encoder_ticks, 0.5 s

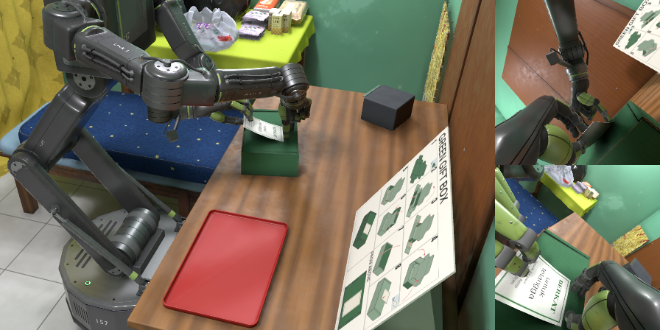R joints 81 25 -90 65 117 -63 -64, 542 -54 884, 1 1 -100, -8 100 1, 29, tips 15 25 124, 23 70 126, 6 68 125, -10 40 66, -22 39 60. L joints 37 -10 -87 88 -58 -112 67, 435 -80 914, 71 41 -57, -61 -2 -79, 7, tips 14 -37 123, 24 -59 125, 7 -58 125, -10 -43 56, -22 -42 51. Torso joints 406. Base. Camera 761 -1262 1615, -21 79 -57, 96 27 2
2965,2330,1026,2792,3380,1336,1318,29,15,25,124,23,70,126,6,68,125,-10,40,66,-22,39,60,2471,1933,1061,3051,1391,773,2806,7,14,-37,123,24,-59,125,7,-58,125,-10,-43,56,-22,-42,51,406,0,0,2048

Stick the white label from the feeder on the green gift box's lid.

2956,2326,1017,2782,3373,1335,1312,38,15,19,125,24,71,126,6,73,127,-10,41,66,-21,39,60,2481,1933,1071,3058,1397,777,2795,0,15,-43,123,24,-52,125,7,-51,125,-10,-41,66,-21,-39,60,406,0,0,2048
